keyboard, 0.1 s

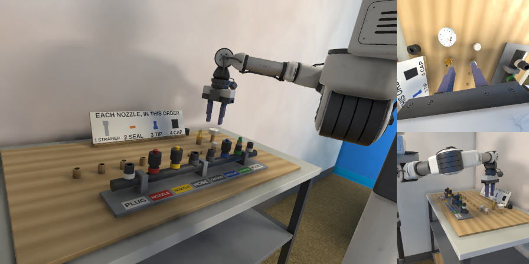R 88 189 854, 0 100 -1, 87 0 -49, 38. Base. Camera 312, 4 28 96, 99 -14 0

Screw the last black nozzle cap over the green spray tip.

> a12 f8 w25 e7
